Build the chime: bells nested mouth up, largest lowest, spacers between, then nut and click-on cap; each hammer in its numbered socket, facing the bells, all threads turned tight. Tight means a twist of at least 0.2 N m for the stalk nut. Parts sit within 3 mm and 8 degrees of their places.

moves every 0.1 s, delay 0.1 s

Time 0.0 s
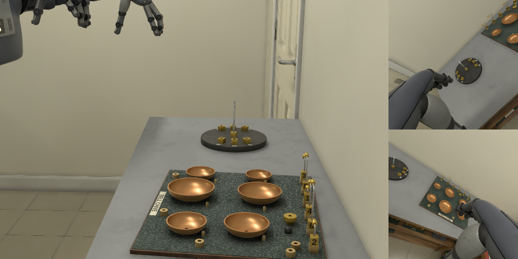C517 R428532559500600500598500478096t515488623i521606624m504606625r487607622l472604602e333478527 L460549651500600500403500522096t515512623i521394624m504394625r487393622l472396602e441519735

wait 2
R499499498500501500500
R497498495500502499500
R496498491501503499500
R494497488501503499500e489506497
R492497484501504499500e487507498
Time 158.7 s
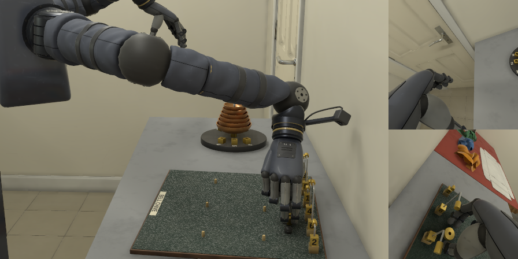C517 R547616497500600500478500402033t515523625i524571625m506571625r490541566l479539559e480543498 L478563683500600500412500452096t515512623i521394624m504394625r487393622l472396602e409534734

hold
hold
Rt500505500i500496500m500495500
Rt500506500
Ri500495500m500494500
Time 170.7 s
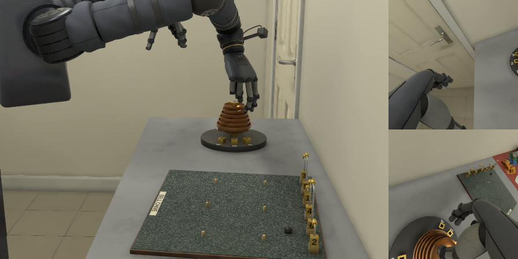C517 R534594623495599513539514409048t522515624i523577625m506577625r490540566l479539559e506519567 L478563683500600500412500452096t515512623i521394624m504394625r487393622l472396602e409534734

R494502495499489500500t490509499
R493501499500489500500t490502499
R494499502500489500500t497495500
R495499505500489500500t501492501
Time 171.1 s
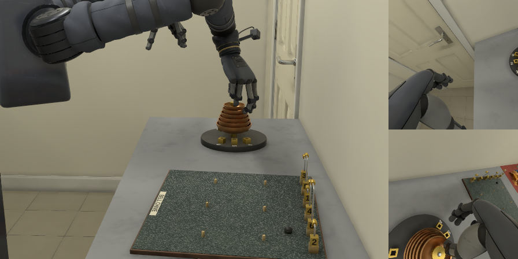C517 R532595622492599512552514416037t513525623i523577625m506577625r490540566l479539559e506518564 L478563683500600500412500453096t515512623i521394624m504394625r487393622l472396602e409534734

R496500508500489500500t503491501
R498500511500489500500t503490501
R499500513500489500500t504489502 L499500501
R502500514500489500500t505488502
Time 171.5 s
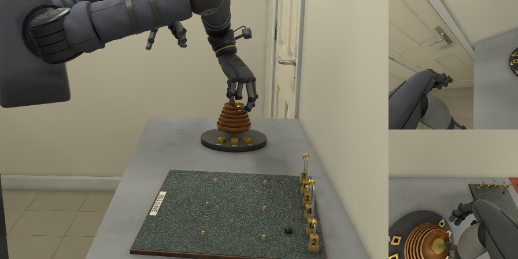C517 R530595624490599510565514425040t511523623i523577625m506577625r490540566l479539559e506518563 L478563682500600500412500453096t515512623i521394624m504394625r487393622l472396602e409534734

R505501514500490500500t508489502
R509502511500490499500t509494501
R511502507500490499500t507499500
R510500502500490500500t502502500e499497499 L501500499
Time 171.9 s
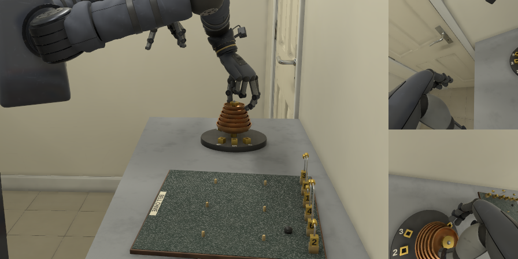C517 R533595629489599509576514437053t518510625i523577625m506577625r490540566l479539559e506518565 L478563683500600500412500452096t515512623i521394624m504394625r487393622l472396602e409534734

R509499500500490500500t498505499
R509499499500490500500t496506499
R508500497500490500500t496508499
R507501495500490500500t495509499
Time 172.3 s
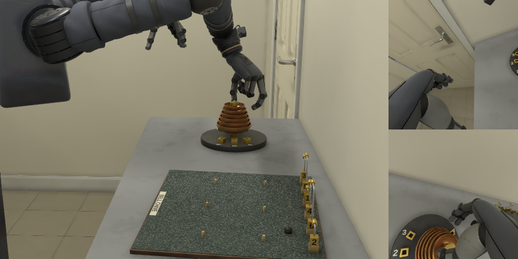C517 R536595630488599507585514449053t519509625i523577625m506577625r490540566l479539559e506518564 L478563683500600500412500452096t515512623i521394624m504394625r487393622l472396602e409534734

R505501492500489500500t494510499
R502501491500489500500t492511499
R498501490500489500500t489510499
R495502491499489500500t488508500
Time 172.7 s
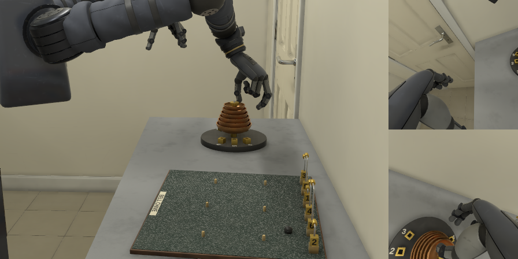C517 R538594629487599506592514462045t524518624i523577625m506577625r490540566l479539559e506518560 L478563683500600500412500452096t515512623i521394624m504394625r487393622l472396602e409534734

R492503494499489500500t487501500
R491501499500489500500t492496500
R491501503500489500500t494493500
R493499507500489500500t503494501
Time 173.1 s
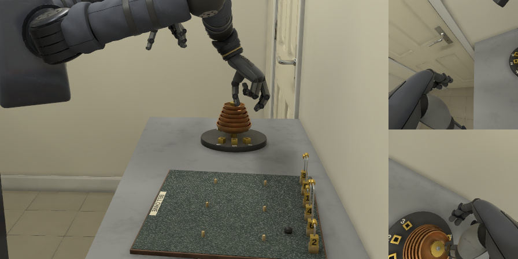C517 R536595626486599503596514477040t509522623i523577625m506577625r490540566l479539559e506518555 L478563682500600500412500453096t515512623i521394624m504394625r487393622l472396602e409534734

R494500509500489500500t506495501e499496501
R495500510500490500500t508495501
R496500512500491500500t509495501
R498500510500494500500t511496501
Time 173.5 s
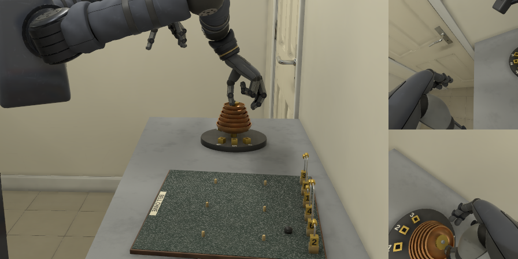C517 R533595629486599501599514492046t508517624i523577625m506577625r490540566l479539559e505517554 L478563682500600500412500453096t515512623i521394624m504394625r487393622l472396602e409534734

Rt511499501
Rt509502500
R501501500t506504500
R501501500501500500500t503506500
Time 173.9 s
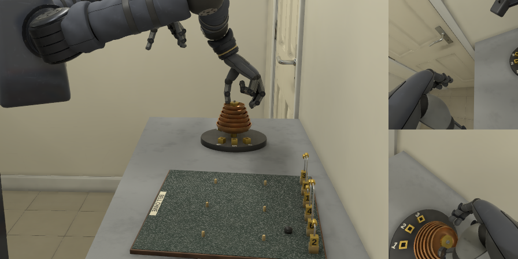C517 R533595631486599500599514496051t519511625i523577625m506577625r490540566l479539559e505517555 L478563683500600500412500452096t515512623i521394624m504394625r487393622l472396602e409534734

R502500504500496500500t501506500
R503500508500492500500t500507500
R506501509500490500500t499508500
R508501508500490500500t498508499
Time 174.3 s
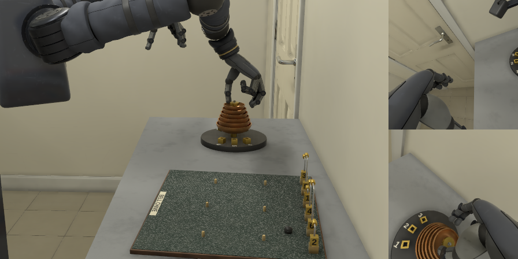C517 R533595633486599499599514504050t519513625i523577625m506577625r490540566l479539559e506518556 L478563683500600500412500452096t515512623i521394624m504394625r487393622l472396602e409534734

R509501505500490500500t497509499
R509501503500490500500
R508501499500489499500t495508499
R507501496500489499500
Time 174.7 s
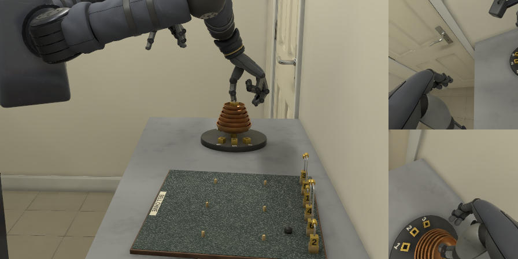C517 R536595636486599497597514519045t520517624i523577625m506577625r490540566l479539559e506519556 L478563683500600500412500452096t515512623i521394624m504394625r487393622l472396602e409534734

R506502494500489500500t492505500
R504502492500490500500t490502500
R500502491500489500500t491498500e498498488
R496501493500489500500t494495500e498499489
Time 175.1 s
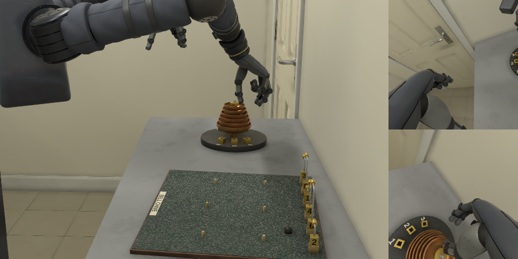C517 R538595634487599496593514534037t515525624i523577625m506577625r490540566l479539559e506521552 L478563683500600500412500452096t515512623i521394624m504394625r487393622l472396602e409534734

R493501495499489500500t495492500e499502490
R491501497500489500500t498491501e499502491
R490501499500490500500t501490501
R489500502500490500500t503492501
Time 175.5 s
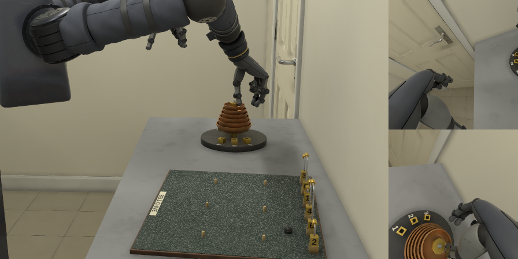C517 R536595632488599493587514548043t509520624i523577625m506577625r490540566l479539559e505520548 L478563683500600500412500453096t515512623i521394624m504394625r487393622l472396602e409534734

R489500505500489500500t505494501
R491500507500489500500t506497501
R493500510500490501500t506500500
R495500511500490501500t506502500
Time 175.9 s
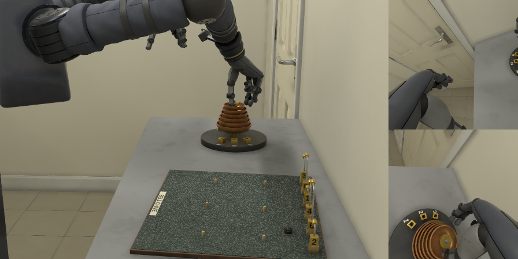C517 R532595634489599491578514561051t512511625i523577625m506577625r490540566l479539559e505521546 L478563683500600500412500453096t515512623i521394624m504394625r487393622l472396602e409534734

R498500511500490500500t505504500
R500500510500490499500t504507500
R502500509501490500500t502508500
R505500508501490500500t500510500
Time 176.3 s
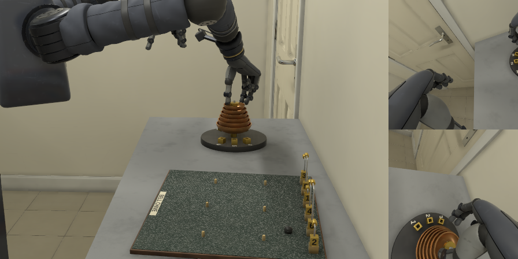C517 R531595638491599489568514572053t518510625i523577625m506577625r490540566l479539559e506522549 L478563683500600500412500452096t515512623i521394624m504394625r487393622l472396602e409534734

R507500506500490500500t498510499
R508501503500489500500t496511499
R508501499500489500500t494509499
R508502495500490499500t492506499e500503496
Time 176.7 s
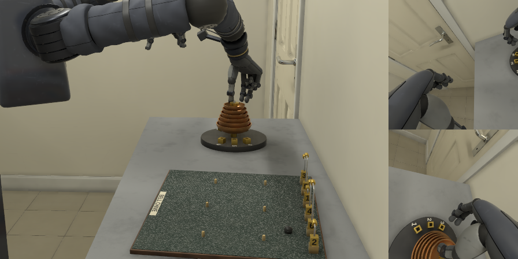C517 R532595641492599489556514582045t522518624i523577625m506577625r490540566l479539559e507524550 L478563683500600500412500452096t515512623i521394624m504394625r487393622l472396602e409534734

R506502492500490499500t491502500e500503495
R503502491500489500500t492498500e500504494
R499502491500489500500t494495501
R496502490499490500500t494491501
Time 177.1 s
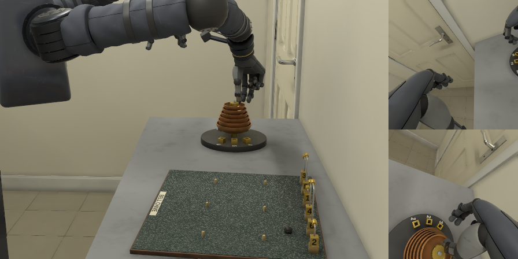C517 R534595639494599488542513590036t515527623i523577625m506577625r490540566l479539559e507525548 L478563683500600500412500452096t515512623i521394624m504394625r487393622l472396602e409534734

R493502490499490500500t497489501
R491502492500489501500t500487501
R488502495500489501500t503487501
R487501498499490501500t506489501
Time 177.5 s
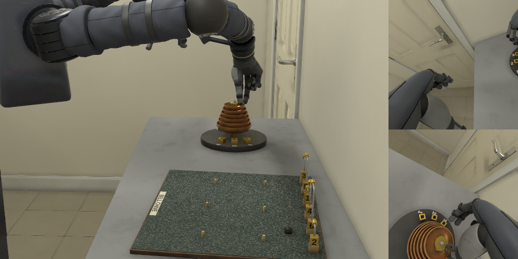C517 R532595636496599487528513595044t507519623i523577625m506577625r490540566l479539559e506527545 L478563683500600500412500453096t515512623i521394624m504394625r487393622l472396602e409534734

R487501502500490500500t508494501
R488501505500490500500t507499501
R491501506500490500500t505502501
R493500507500489500500t504505500
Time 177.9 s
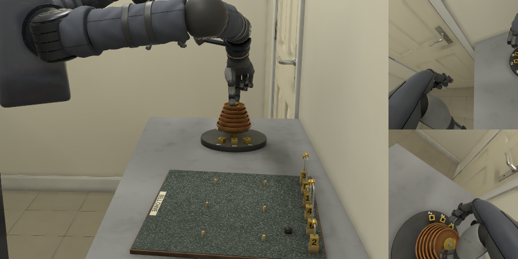C517 R527595637498599486513514598054t515508625i523577625m506577625r490540566l479539559e506529544 L478563683500600500412500453096t515512623i521394624m504394625r487393622l472396602e409534734

R496500508500489500500t502506500
R498500509500490500500t500508500
R501500508500490500500t498509500
R504500507500490500500t496511499
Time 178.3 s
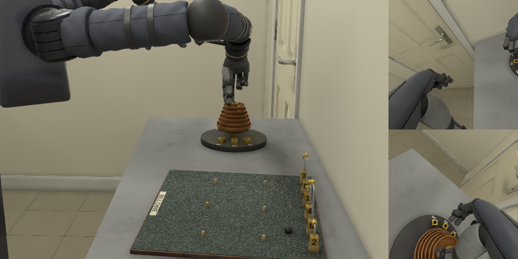C517 R525595640500599486498514599053t520509625i523577625m506577625r490540566l479539559e507531547 L478563682500600500412500453096t515512623i521394624m504394625r487393622l472396602e409534734

R507500505500490500500t494510499
R508501501500489500500t492508499e501503506
R509501498500489500500
R509502495500489500500t488500500
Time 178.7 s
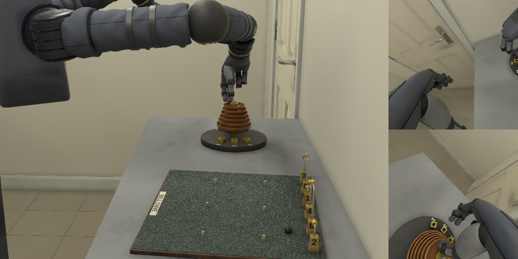C517 R526595642502599486483514598040t521523624i523577625m506577625r490540566l479539559e508533551 L478563683500600500412500452096t515512623i521394624m504394625r487393622l472396602e409534734

R506502492500489500500t491496500
R503502489500489500500t492493501
R500502488500489500500t495490501
R497501488500490500500t500489501
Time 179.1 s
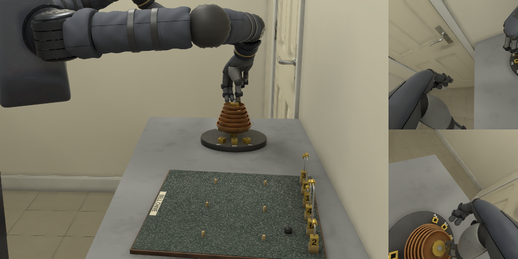C517 R528595640505599487467514594037t509525623i523577625m506577625r490540566l479539559e508535551 L478563683500600500412500452096t515512623i521394624m504394625r487393622l472396602e409534734

R495501489499490500500t503488501
R493501489499491500500t505489501
R496501489501494501500t508492501
R501499489503498502500t509497501
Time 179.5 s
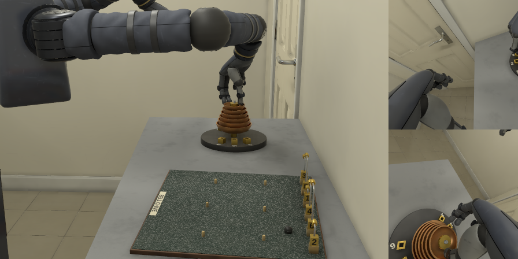C517 R526595636507599488455514588050t509512624i523577625m506577625r490540566l479539559e508536549 L478563683500600500412500453096t515512623i521394624m504394625r487393622l472396602e409534734

R504496491505500503500t506501501
R503495494506500503500t504501500
R502497496t502501500
Rt499503500
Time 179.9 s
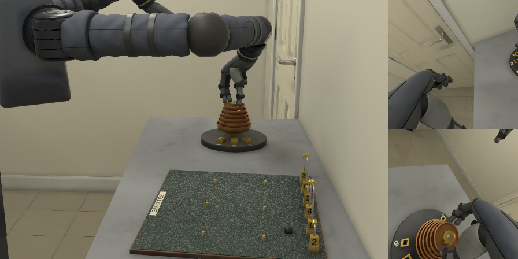C517 R527594633503600495453506588049t517513625i523577625m506577625r490540566l479539559e507538545 L478563683500600500412500453096t515512623i521394624m504394625r487393622l472396602e409534734

hold
hold
Rt499501500
hold
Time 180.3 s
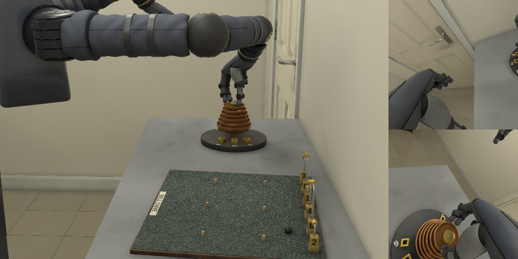C517 R527594633503600495453506588047t515516625i523577625m506577625r490540566l479539559e507538544 L478563683500600500412500452096t515512623i521394624m504394625r487393622l472396602e409534734

R499501501499500500500e500495502
R498503503496500498500
R497504506495500497500
R495504509495500498500
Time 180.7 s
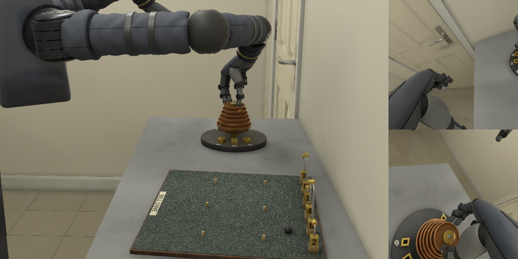C517 R527594633505600492453509588047t515515625i523577625m506577625r490540566l479539559e508537545 L478563683500600500412500452096t515512623i521394624m504394625r487393622l472396602e409534734

R494504507496500498500
R492501504
R491500502500500500500t501505499
R490500503t502507499
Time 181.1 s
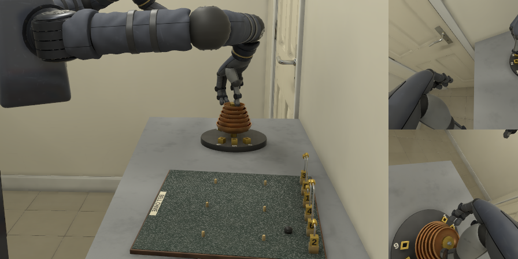C517 R525595635507599487454515587052t513510625i523577625m506577625r490540566l479539559e508535549 L478563683500600500412500453096t515512623i521394624m504394625r487393622l472396602e409534734

R491501506t503509499
R493501509t503511500
R497501511t501513500
R501501512t499514499
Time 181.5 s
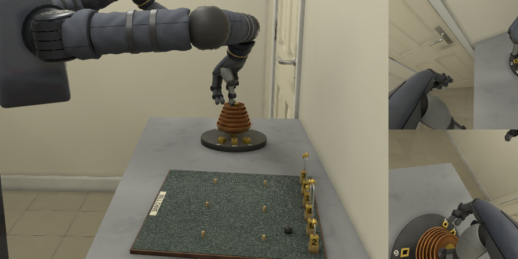C517 R522595637507599487454514588052t518511624i523577625m506577625r490540566l479539559e508535549 L478563682500600500412500453096t515512623i521394624m504394625r487393622l472396602e409534734

R505501510t496512499
R509501508t492510499
R511501505t490506499
R512502501t489502499
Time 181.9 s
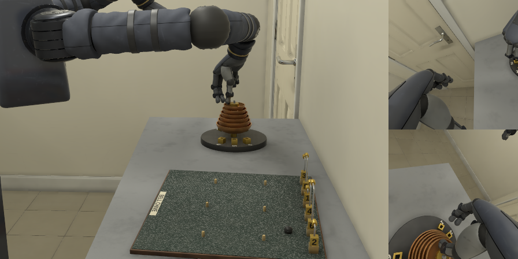C517 R523595641507599487454514588038t519524624i523577625m506577625r490540566l479539559e509535553 L478563683500600500412500452096t515512623i521394624m504394625r487393622l472396602e409534734

R510501497t494497500
R507500493t496494501
R504499491t498492501
R502500490t501490502
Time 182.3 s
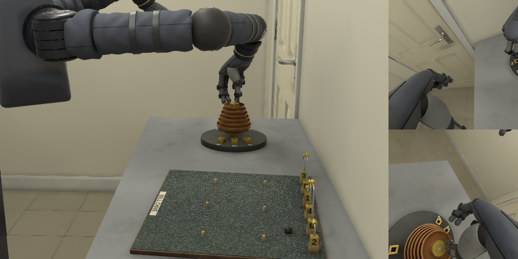C517 R527595640506599488454514587037t510525623i523577625m506577625r490540566l479539559e509536554 L478563683500600500412500452096t515512623i521394624m504394625r487393622l472396602e409534734

R499501490t504490502
R495501490t506488502e498496489
R496501488501501501500t508486502
R499501485502501502500t510485502
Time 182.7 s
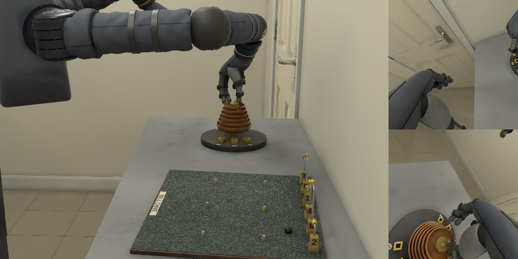C517 R526595638507599488453514587039t506523623i523577625m506577625r490540566l479539559e508536551 L478563683500600500412500452096t515512623i521394624m504394625r487393622l472396602e409534734

R502501486504500503500t512488501
R503498491506500503500t509494500
R503496495504500503500t506495500
Rt500501500
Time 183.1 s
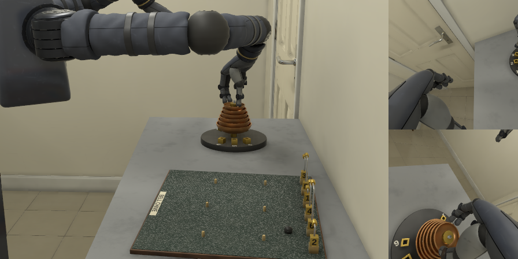C517 R527594633503600494453507588052t519511624i523577625m506577625r490540566l479539559e507537545 L478563683500600500412500453096t515512623i521394624m504394625r487393622l472396602e409534734

R499499500501500500500t496505500
Rt496505500
R500500501
R501498499501500501500t499502500
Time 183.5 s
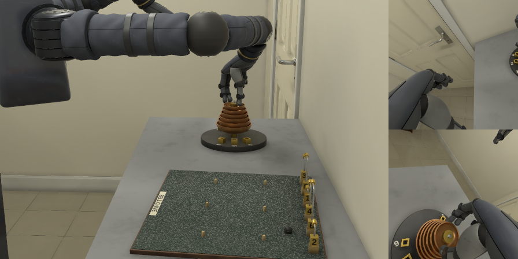C517 R527594633503600495453505588048t516515624i523577625m506577625r490540566l479539559e507538544 L478563683500600500412500453096t515512623i521394624m504394625r487393622l472396602e409534734

R502496495504500502500
R503495493505501502500
hold
hold
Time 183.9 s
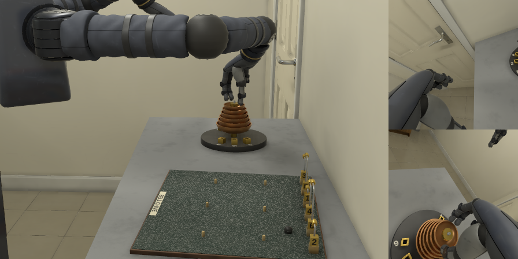C517 R528592631501600500454500589046t515516624i523577625m506577625r490540566l479539559e507539541 L478563683500600500412500453096t515512623i521394624m504394625r487393622l472396602e409534734

hold
hold
hold
R500499499t500504500i500496500m500496500
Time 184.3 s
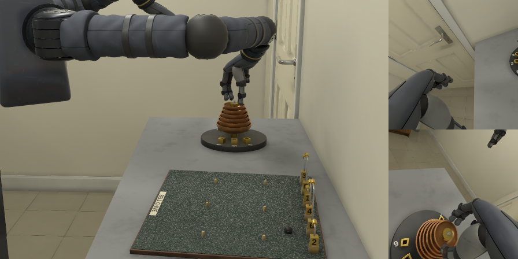C517 R528592631500600500454500589046t515516624i523577625m506577625r490540566l479539559e507539541 L478563683500600500412500452096t515512623i521394624m504394625r487393622l472396602e409534734

Rt500508500i500492500m500492500
Rt500508499i500497500m500496499r500500499
R500501501t500502500i500498500m500498500r499500500
R500504501t500503500i500496500m500496500r499500500
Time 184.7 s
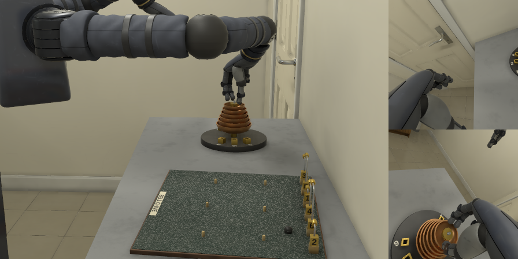C517 R528592631500600500454500589033t515524624i523572625m506572625r490540566l479539559e507539541 L478563683500600500412500452096t515512623i521394624m504394625r487393622l472396602e409534734

R500507500r500500501
R500507499t500502500i500498500m500498500r501500500
R499505500t501511498i500495499m500495499r501500498l500500499
Rt501515496i499493498m500493498r500500497l501500497
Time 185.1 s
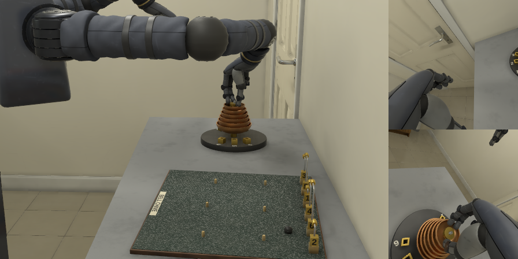C517 R528594631500600500454500589026t515527624i523568625m506567625r490540566l479539559e507540541 L478563683500600500412500452096t515512623i521394624m504394625r487393622l472396602e409534734

Ri499493498r500500497
R500500500500499501500t500508498i500497500m500497499r500500497l501501497
Rt500501500i500500501m500499500r500500497
Rm500500501r500500497l500500498
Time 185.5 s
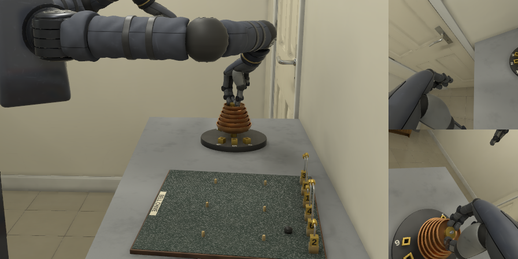C517 R528595631500600500453500588019t515531623i523564625m506565624r490540562l479540556e507540541 L478563683500600500412500453096t515512623i521394624m504394625r487393622l472396602e409534734

Rm500499500r500501498l500500498
R500501500t500508498i500497499m500497499
Rt501514496i500494498m500494497r500501498l500501499
Rl500501498
Rt501514496i499494498m499493498r499501498
Rr499501498l500501498
R499501501500502500500
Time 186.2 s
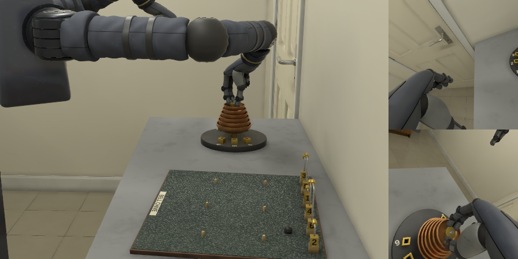C517 R528595631500600500453500588018t516531623i524563625m506564624r490541558l479541552e507540542 L478563683500600500412500452096t515512623i521394624m504394625r487393622l472396602e409534734

R500501501500510500500r500501499
R500501500500520500500e496492486
R500501500500530500500
R500501500500537499500e493478483
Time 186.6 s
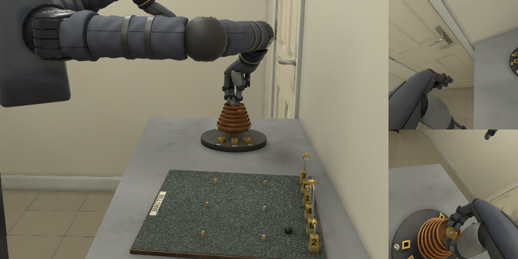C517 R528595631500600500467500594017t514531623i523563624m505563624r490542556l478542551e506539539 L478563683500600500412500453096t515512623i521394624m504394625r487393622l472396602e409534734

R500500501500539499500
R501500500500537500500
R501501500501535501500t505514496r500501499
R501501500501534500500e499493500
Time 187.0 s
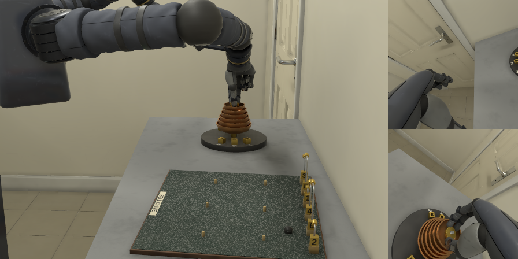C517 R528595631500600499519501598017t513531623i523562624m506564625r490542556l478542551e503530533 L478563683500600500412500452096t515512623i521394624m504394625r487393622l472396602e409534734

R501501500500535500500
R501501500500538500500
R501500500500542500500
R501500500501546500500t507513496m500492497
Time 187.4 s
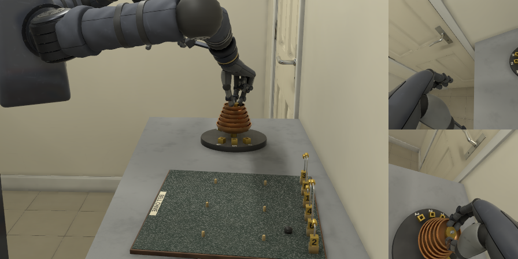C517 R528595631500600499565501576017t512532623i524563624m506564625r490543556l478542551e504527534 L478563683500600500412500452096t515512623i521394624m504394625r487393622l472396602e409534734

R502500500501549500500
R502501500500549500500e509497542
R501500501500548500500t509514496i498493498
R500500502500545500500m500496498e504496544
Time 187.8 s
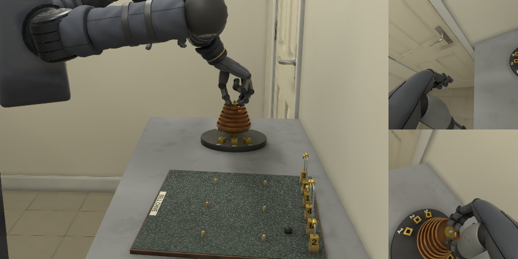C517 R528595631499600500598500518017t512531623i524564625m506562624r490543556l478542551e507527547 L478563683500600500412500452096t515512623i521394624m504394625r487393622l472396602e409534734

R500500502500537500500
R501500502499526500500
R501501501500513500500
Rt512515496
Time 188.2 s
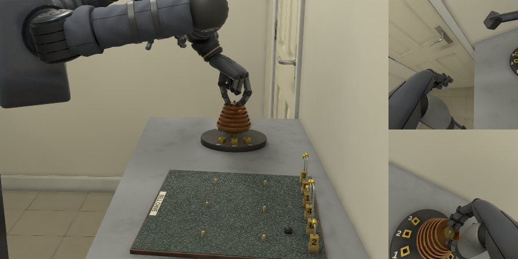C517 R528595631500600500594500466016t511531623i523563625m506562624r490543556l478542551e508527561 L478563683500600500412500452096t515512623i521394624m504394625r487393622l472396602e409535734

R501501500500501501500
hold
Rt506515495
Rt504510497i499495499m500497499
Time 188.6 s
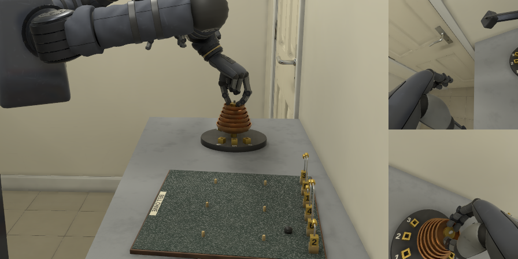C517 R528595631500600500593500462017t516531624i523563625m506562624r490543556l478542551e508527562 L478563683500600500412500452096t515512623i521394624m504394625r487393622l472396602e409534734

Rt501502500i500499500m500499500
R501499500500497500500t500499500i500501500m500501500
R500497500500487500500m500501500
R500496500500474500500i500501500
R500497500500459501500e497498462
